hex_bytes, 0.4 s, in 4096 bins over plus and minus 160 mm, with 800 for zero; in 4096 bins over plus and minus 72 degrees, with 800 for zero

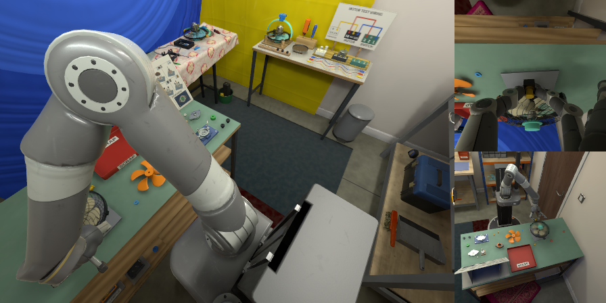R -466 664 108, -40 88 25, -61 -5 -79, 20, tips 0 -23 176, 30 124 157, 0 21 178, -30 125 157. Base. Camera 777, 0 81 59, 100 0 0

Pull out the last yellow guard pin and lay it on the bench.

800800800800800800FFF80082F8008008008008007AD7F4800800800800800800
